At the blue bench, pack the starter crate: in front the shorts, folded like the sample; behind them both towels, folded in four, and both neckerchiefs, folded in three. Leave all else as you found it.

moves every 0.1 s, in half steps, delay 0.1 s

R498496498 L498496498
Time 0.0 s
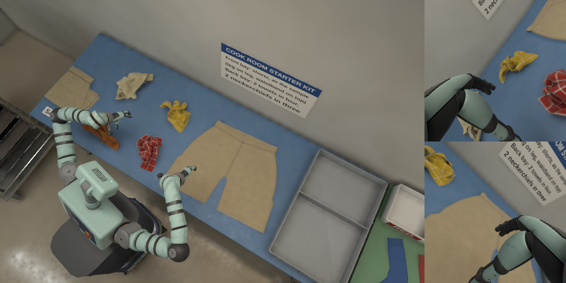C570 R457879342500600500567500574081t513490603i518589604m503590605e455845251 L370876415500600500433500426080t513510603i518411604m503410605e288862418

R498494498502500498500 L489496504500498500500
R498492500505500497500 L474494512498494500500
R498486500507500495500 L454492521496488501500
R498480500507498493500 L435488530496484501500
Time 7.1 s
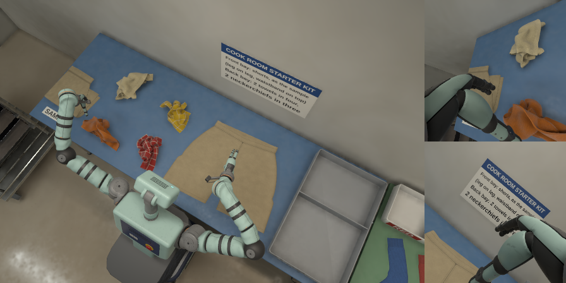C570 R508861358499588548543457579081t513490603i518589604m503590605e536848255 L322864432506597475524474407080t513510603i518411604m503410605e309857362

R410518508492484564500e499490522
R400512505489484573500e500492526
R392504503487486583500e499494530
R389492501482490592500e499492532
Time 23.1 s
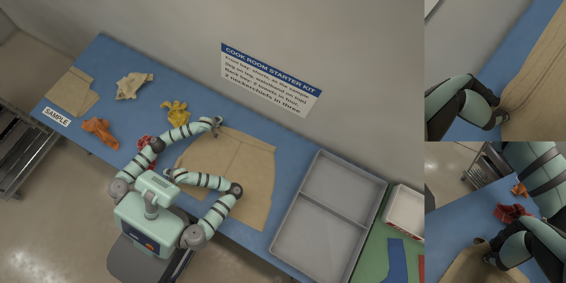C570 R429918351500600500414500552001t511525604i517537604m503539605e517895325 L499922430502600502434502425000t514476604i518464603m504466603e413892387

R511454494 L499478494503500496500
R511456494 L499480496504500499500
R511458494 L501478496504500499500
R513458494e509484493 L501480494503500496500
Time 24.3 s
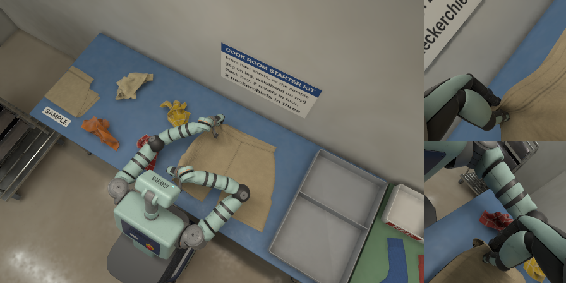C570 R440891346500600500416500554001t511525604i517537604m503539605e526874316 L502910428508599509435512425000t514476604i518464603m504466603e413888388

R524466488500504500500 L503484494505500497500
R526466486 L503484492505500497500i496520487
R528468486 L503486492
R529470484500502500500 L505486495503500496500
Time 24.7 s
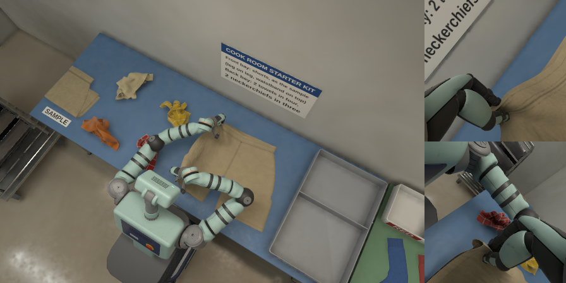C570 R445885344500600500417499555001t511525604i517537604m503539605e529870312 L503907427510599512435515425000t514476604i518464603m504466603e412886388

R531470485500504500500 L505486493503500496500
R533470485498504498500 L505486493503500496500
R533470483498504498500 L505488493505500497500
R531472483 L503488492
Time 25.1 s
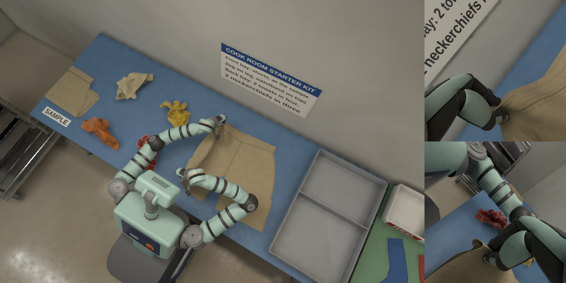C570 R453879341500600500418500557001t511525604i517537604m503539605e533867304 L505905427512598513436518426000t514476604i518464603m504466603e413885388

R526478486500502500500e512504478 L503490492502500498500
R518484489 L503492494
R509492495
R500496498
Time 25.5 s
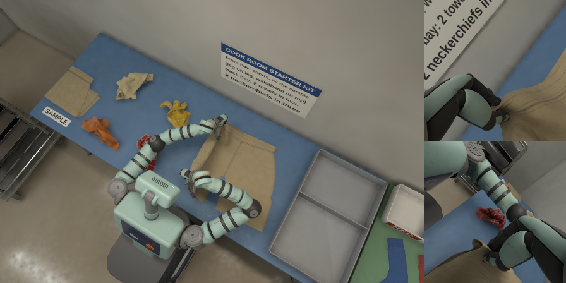C570 R459875338500600500419499558001t511525604i517537604m503539605e536866298 L506903426513598516436520426000t514476604i518464603m504466603e414885387

hold
hold
hold
hold
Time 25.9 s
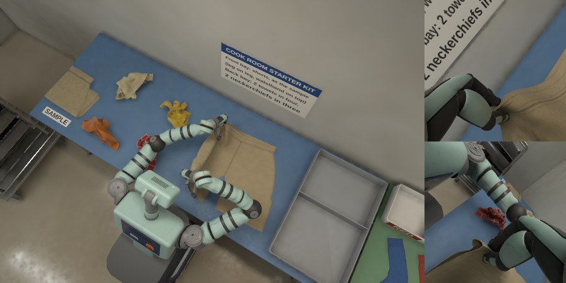C570 R460875338500600500419500558001t511525604i517537604m503539605e536866298 L506903426513598515436520426000t514476604i518464603m504466603e414885387

hold
R496496499
hold
hold
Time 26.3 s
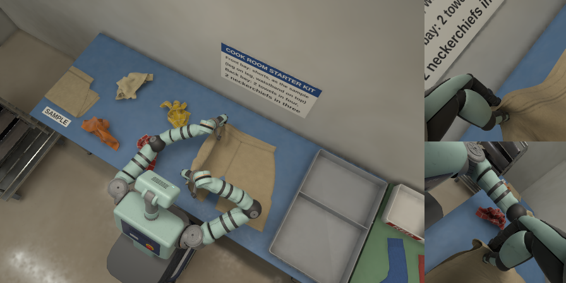C570 R459874338500600500419500558001t511525604i517537604m503539605e536866298 L506903426513598515436520426000t514476604i518464603m504466603e414885387

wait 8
B500498500
B500489500
B501477500
L505496493502500500500 B502465500
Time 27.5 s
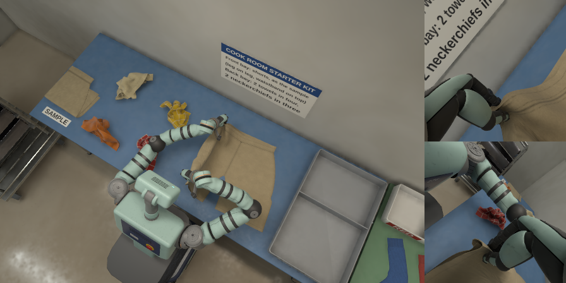C570 R460874338500600500419500558001t511525604i517537604m503539605e538866297 L507903425514598515436521426000t514476604i518464603m504466603e416885386

B502454500
L505498495 B502446500
B503441501
B503439501
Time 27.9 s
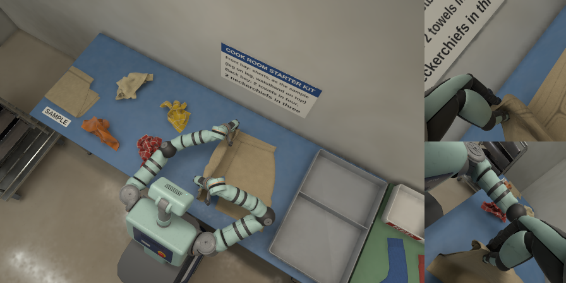C570 R478875328500600500419500558001t511525604i517537604m503539605e555866288 L525903416514598516436521426000t514476604i518464603m504466603e433885377

B502439500
B502442500
B502447500
B502456500
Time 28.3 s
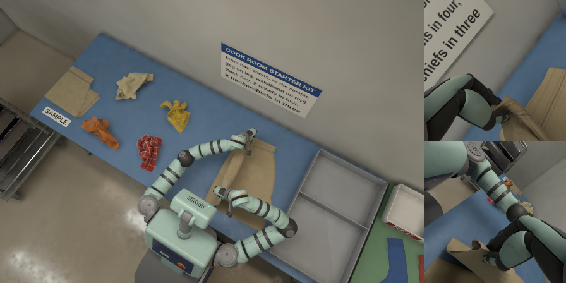C570 R502875315500600500419500558001t511525604i517537604m503539605e578866276 L548903403513598516436521426000t514476604i518464603m504466603e456885364

B502466500
B501478500
B500490500
R492496501
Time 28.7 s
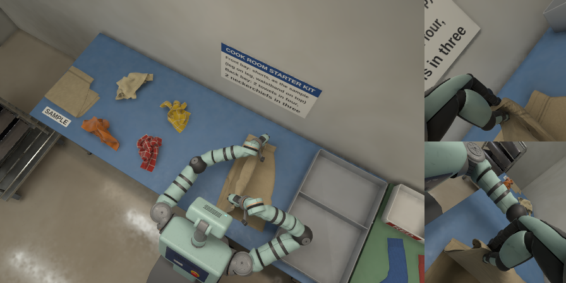C570 R516875308499600500419499558001t511525604i517537604m503539605e592866269 L563903396513598516436521426000t514476604i518464603m504466603e469885357

hold
hold
hold
hold
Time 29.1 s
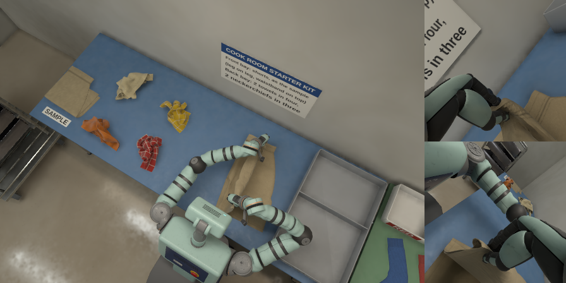C570 R515874308500600500419500558001t511525604i517537604m503539605e592866269 L562903396514598516436521426000t514476604i518464603m504466603e470885357

hold
hold
hold
hold
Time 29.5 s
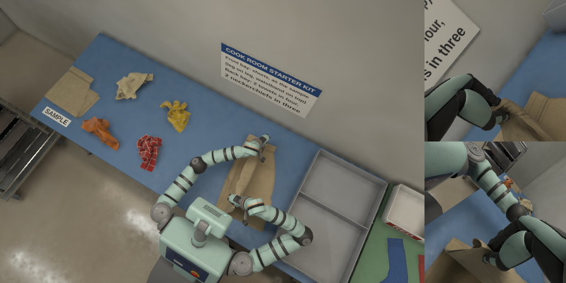C570 R516874308500600500419500558001t511525604i517537604m503539605e592866268 L562903396513598516436521426000t514476604i518463603m504466603e470885357

hold
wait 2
R503504494 L499498496502500500500
R511512492 L501500494504500501500
R518520487500502500500 L503502494506498501500
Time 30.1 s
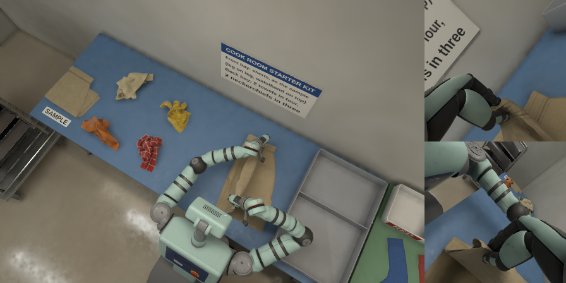C570 R517876307500600500419500558001t511525604i517537604m503539605e594867267 L563904395513598517436522426000t514476604i518463604m504466603e471885356

R523526483 L503504492506498503500
R523528483 L503506492506498503500
R523528483500502498500 L503506492506498501500
R523528483 L503506492508498501500
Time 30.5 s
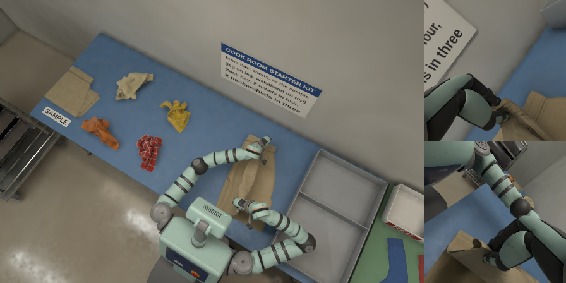C570 R522882304500600500419499559001t511525604i517537604m503539605e597871261 L564905395511597521437523426000t514476604i518463604m504466603e472885356

R523530485498502500500 L503506492508498503500
R520530487498502500500 L503508494506498503500
R520532487 L503508494506500501500
R520532487500502498500 L503508492508500501500
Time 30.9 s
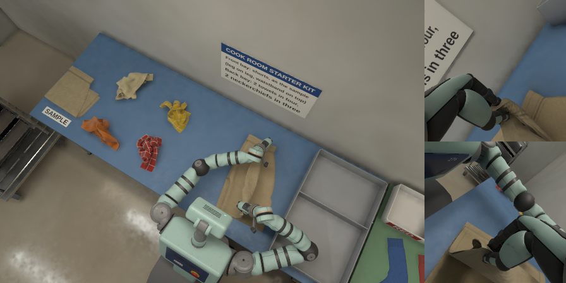C570 R528890301500600500420500560000t511525604i517537604m503539605e600878250 L566908394509596527437526427000t514476604i518463604m504466603e474887354

R518532487 L503508494508498503500
R518532487500502500500 L503510494508498503500
R518532487500504500500e503530466 L503510494508498503500
R516534488 L503510494508498503500t503465483
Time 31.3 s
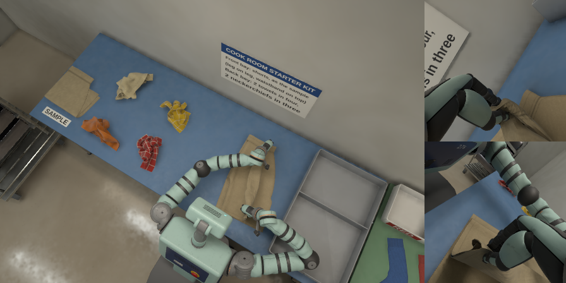C570 R533898298500600500422500562000t511525604i517537604m503539605e602884241 L567911393506594533437529428000t514476604i518463604m504466603e476888352

R516534488498502498500 L501510494508496503500
R516534488498502498500 L501510494508496503500
R514534488500502500500 L501510494508498503500
R514534488500504500500 L503512492508498503500
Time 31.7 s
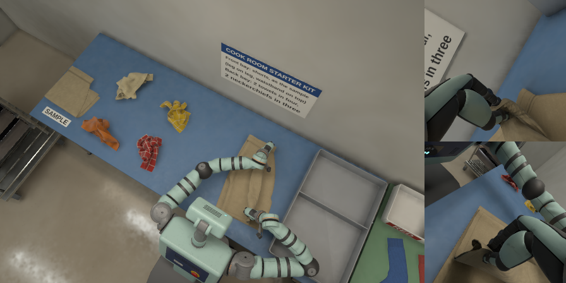C570 R537906296500600500422500563000t511525604i517537604m503539605e602887235 L568913392503593538438531428000t514476604i518463604m504466603e477889351

R514536490 L503512494508498503500
R514538490 L501512496508498503500
R513536492500502500500 L501514494508498503500
R509528493 L501510496506498503500
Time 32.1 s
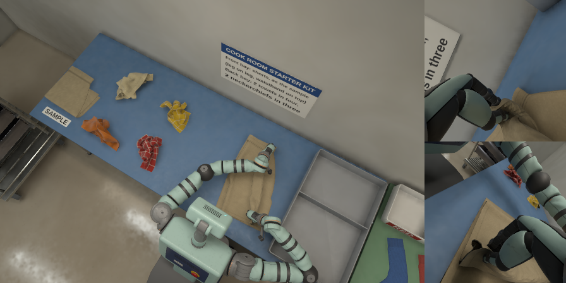C570 R540914294500600500423500564000t511525604i517537604m503539605e601892226 L569917391499590543438534429000t514476604i518463604m504466603e480891348

R500498500500500500500 L494490499498500498500
L492484499496502497500
R498498500
hold
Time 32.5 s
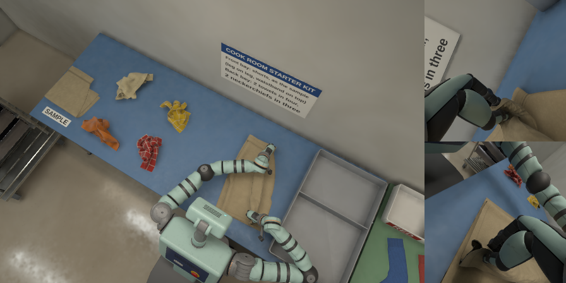C570 R540914294500600500423500564000t511525604i517537604m503539605e601892226 L569917391500590543438534429000t514476604i518463604m504466603e480891348

hold
hold
R491490503 L491492503498500498500
R483482505500498500500 L485486506
R476474512500496500500 L478482511494502497500
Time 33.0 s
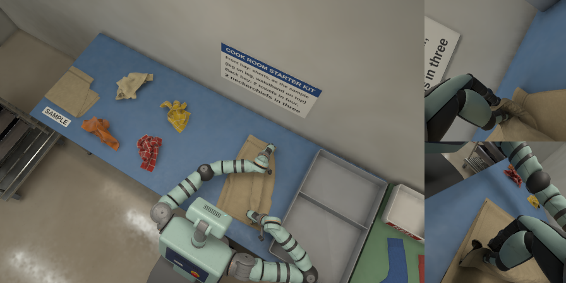C570 R539914294500600500423500564000t511525604i517537604m503539605e601892227 L569916391500591542438534429000t514476604i518463604m504466603e479890349

R469466515500496500500 L474478512492502497500
R465464517500496500500 L472476514494502497500
R465464515500496500500 L472474514494502497500
R465466515500496500500 L472474512492502497500
